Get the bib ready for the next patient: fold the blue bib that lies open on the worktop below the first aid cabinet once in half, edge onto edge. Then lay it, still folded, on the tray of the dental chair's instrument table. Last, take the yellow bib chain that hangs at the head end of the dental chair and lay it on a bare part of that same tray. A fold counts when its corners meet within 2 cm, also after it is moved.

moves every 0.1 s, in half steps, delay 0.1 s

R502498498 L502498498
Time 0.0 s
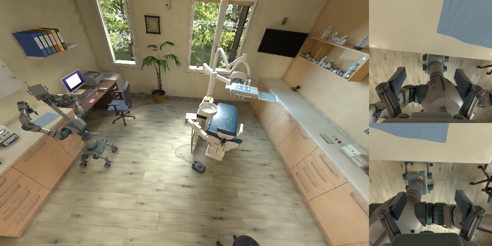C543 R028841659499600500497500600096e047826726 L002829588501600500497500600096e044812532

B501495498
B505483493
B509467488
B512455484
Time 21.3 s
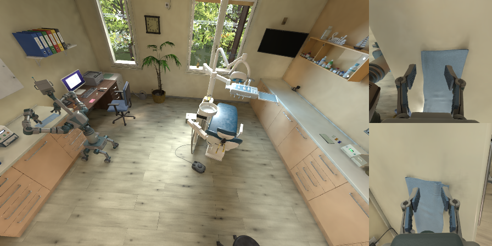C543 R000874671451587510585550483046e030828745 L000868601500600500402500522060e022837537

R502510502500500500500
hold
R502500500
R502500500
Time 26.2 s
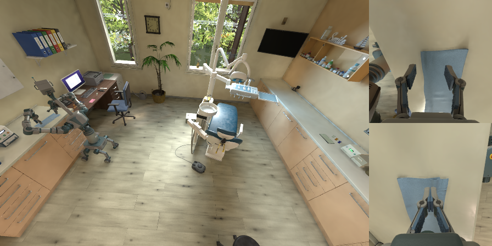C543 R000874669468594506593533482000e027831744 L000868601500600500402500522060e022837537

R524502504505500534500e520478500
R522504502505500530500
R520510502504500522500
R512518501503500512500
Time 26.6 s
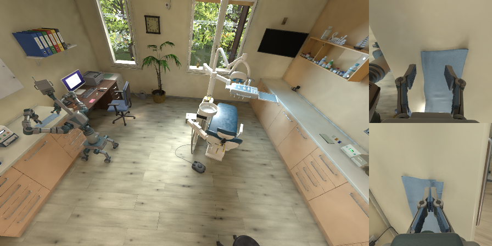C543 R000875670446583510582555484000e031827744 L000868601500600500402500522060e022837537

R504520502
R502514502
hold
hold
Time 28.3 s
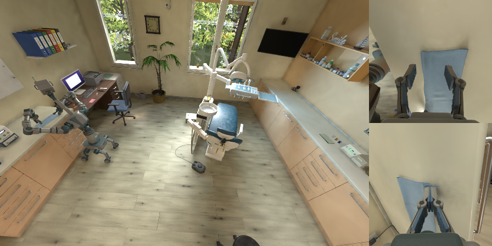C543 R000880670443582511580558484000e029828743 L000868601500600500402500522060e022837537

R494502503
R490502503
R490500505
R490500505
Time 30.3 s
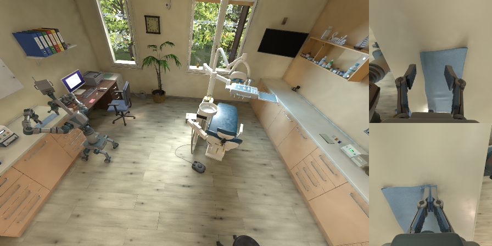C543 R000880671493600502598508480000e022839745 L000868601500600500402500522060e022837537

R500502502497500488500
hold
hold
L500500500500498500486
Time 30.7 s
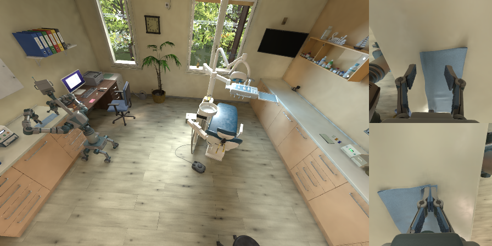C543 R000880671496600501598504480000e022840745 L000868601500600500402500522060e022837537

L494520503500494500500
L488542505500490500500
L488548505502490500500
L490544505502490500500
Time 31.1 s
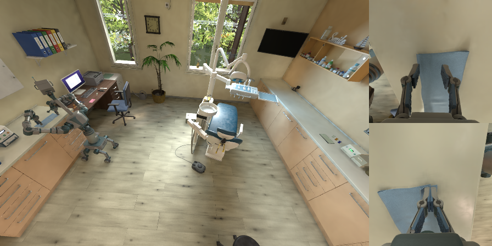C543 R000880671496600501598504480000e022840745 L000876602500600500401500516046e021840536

L494536503
L500528502
L502516502
L502506502
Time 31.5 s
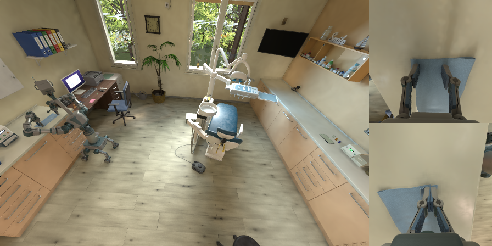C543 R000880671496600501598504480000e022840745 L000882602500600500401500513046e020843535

L502504502
hold
hold
R502504502502500502500
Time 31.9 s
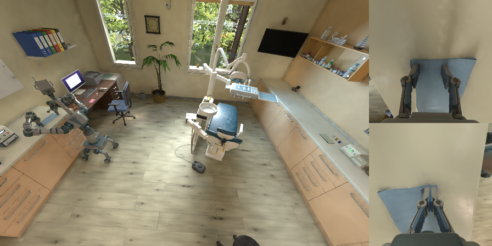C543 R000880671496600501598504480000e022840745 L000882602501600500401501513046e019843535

R502504502503500510500 L500504502
R500504502503500510500 L500504502500500500500
R496504502 L500502502500500498500
R494502503
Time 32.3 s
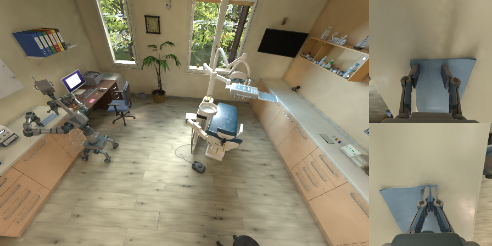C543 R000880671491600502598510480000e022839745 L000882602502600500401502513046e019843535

R492502503500500498500
R494504503499500494500
R496502502499500488500
R498502502499500488500
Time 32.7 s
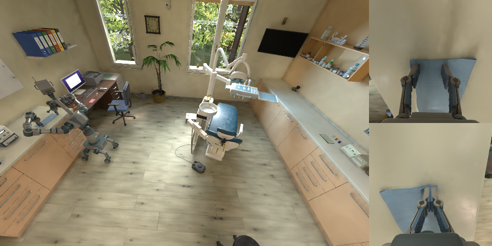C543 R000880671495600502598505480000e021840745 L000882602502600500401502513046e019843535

hold
L502500502
hold
hold
R502504502500500502500
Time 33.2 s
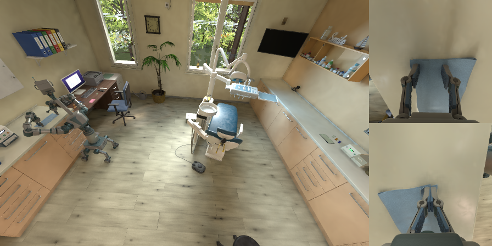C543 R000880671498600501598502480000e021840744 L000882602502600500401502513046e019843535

R502504502499500506500
R502504502499500506500
hold
R500504502
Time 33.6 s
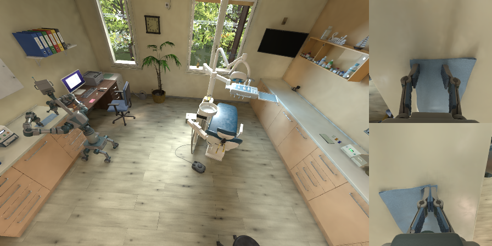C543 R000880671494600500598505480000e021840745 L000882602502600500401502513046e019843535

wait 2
R494504503500500500540
R482504506500500498540
R478504506500500496540
R486506505502500496540
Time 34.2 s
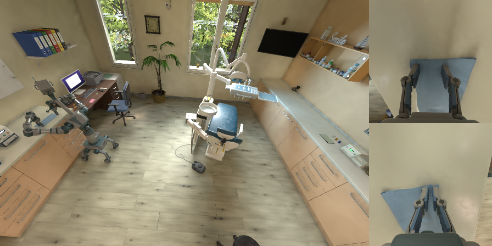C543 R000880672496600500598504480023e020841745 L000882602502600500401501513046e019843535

R494506503502500498528
R500502500500500500500
hold
hold
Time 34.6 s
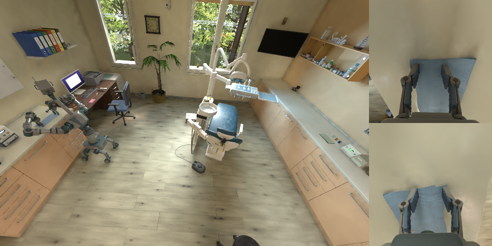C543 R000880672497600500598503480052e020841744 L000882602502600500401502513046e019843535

R502494502
R504486502
R516480498
R526480495
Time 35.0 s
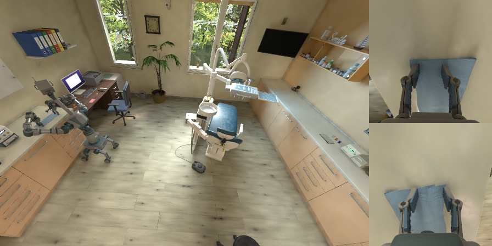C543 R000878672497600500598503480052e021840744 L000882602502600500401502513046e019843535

R520486496
hold
hold
hold
hold
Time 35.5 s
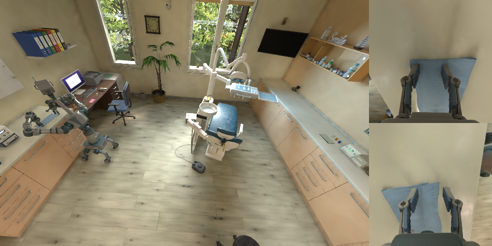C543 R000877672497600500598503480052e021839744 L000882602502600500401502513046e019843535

hold
hold
R502500502
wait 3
R504498500500496500472
R506500497500492502500
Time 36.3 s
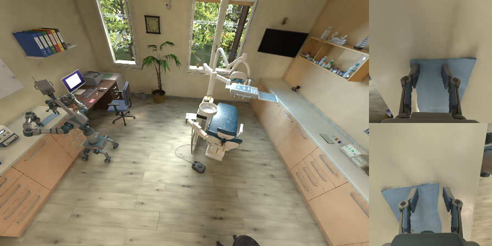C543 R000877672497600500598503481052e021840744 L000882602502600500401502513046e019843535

R506502497500490502500
R504506498
R502510500
R502512502
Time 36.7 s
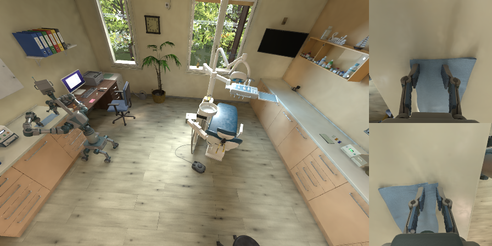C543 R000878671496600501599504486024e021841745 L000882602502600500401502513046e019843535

R502510502
R502506500
R502506500
R500504502
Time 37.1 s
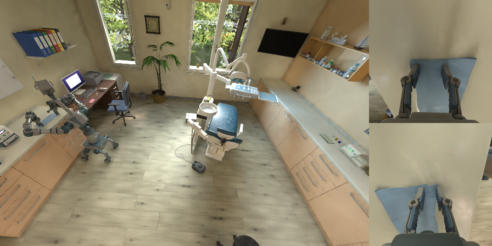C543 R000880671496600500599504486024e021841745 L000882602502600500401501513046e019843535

hold
hold
R500504502500500500490
R500504500500500498490
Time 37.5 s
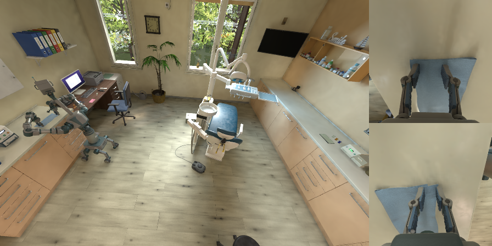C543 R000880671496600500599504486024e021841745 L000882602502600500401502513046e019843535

R500502500500500498490
R502502502500500498493
R502502502500500500493
hold
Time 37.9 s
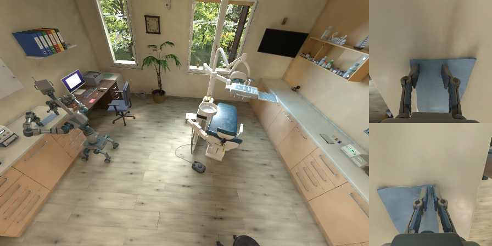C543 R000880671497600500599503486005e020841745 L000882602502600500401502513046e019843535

R502502500500500500495
hold
hold
hold
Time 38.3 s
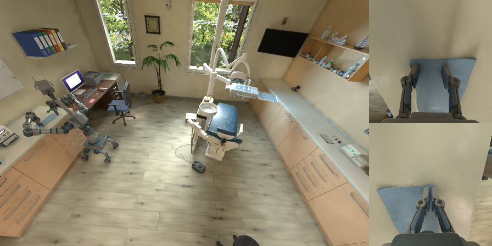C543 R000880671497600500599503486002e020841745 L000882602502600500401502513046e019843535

R500490502
R498478502
R492464503
R490460503
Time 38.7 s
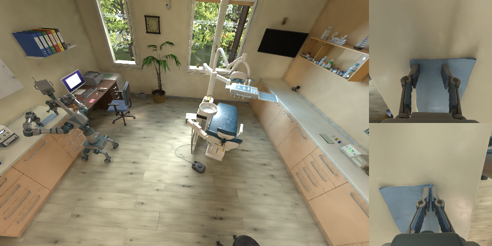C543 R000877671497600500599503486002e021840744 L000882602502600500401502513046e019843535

R492474501
R498490500
hold
R502498502
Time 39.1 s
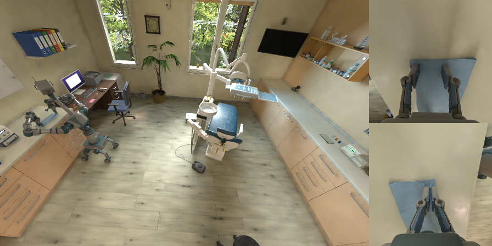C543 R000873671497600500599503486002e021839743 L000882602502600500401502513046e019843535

R502500502
R506512501500502502500
R508526499
R508530499
R506526499
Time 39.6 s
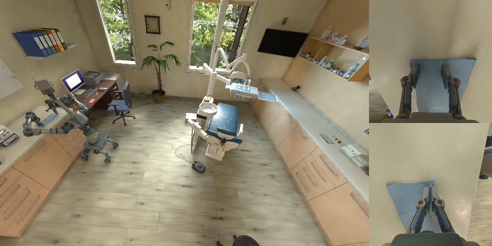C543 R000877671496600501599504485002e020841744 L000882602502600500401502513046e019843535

R502518500
R500514502
R500512502
R498510502
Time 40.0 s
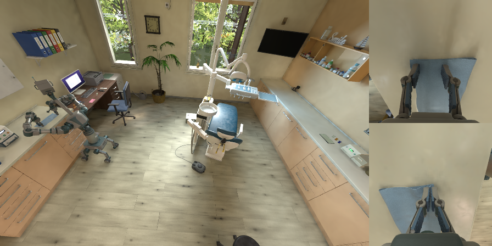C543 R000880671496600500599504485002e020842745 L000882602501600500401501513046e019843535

R498508502
R498506502
hold
hold
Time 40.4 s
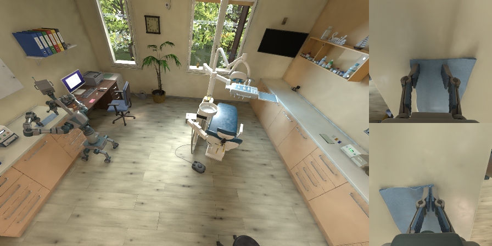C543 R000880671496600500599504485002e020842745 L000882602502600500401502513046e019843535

hold
R500498502
R498494502
R494492503
R492494503
R488496503
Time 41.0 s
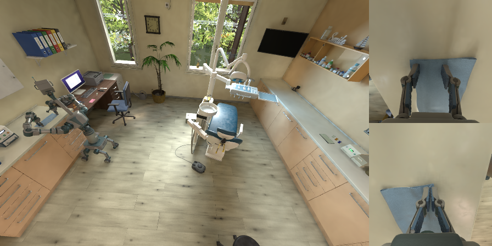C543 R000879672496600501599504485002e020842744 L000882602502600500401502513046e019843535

R486498503
R488498501
R490500501
R494502503
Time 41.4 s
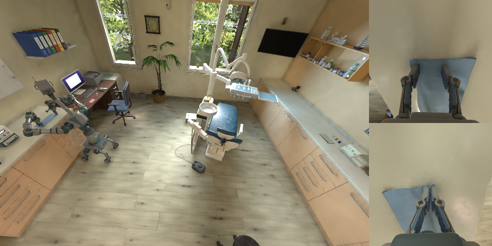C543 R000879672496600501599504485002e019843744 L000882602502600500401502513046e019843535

R500504502
hold
R502502500
hold
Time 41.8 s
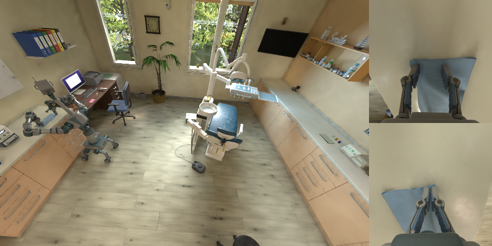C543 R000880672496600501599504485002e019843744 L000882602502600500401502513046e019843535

hold
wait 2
R502504502500500502500
R502506502
hold
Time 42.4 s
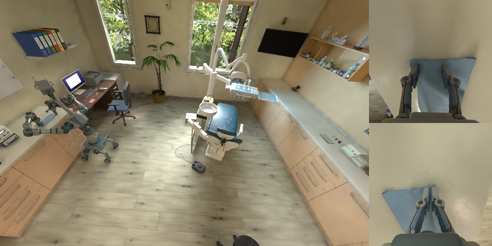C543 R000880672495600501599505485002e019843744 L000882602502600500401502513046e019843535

hold
hold
R502506500500500498522
hold
hold
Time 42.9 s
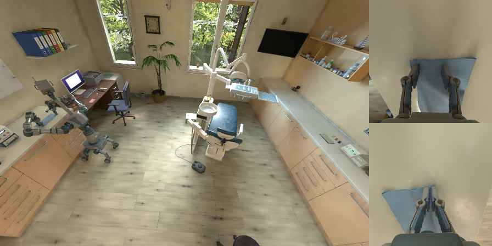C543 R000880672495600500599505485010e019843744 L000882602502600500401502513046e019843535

hold
R502504502
hold
hold
hold
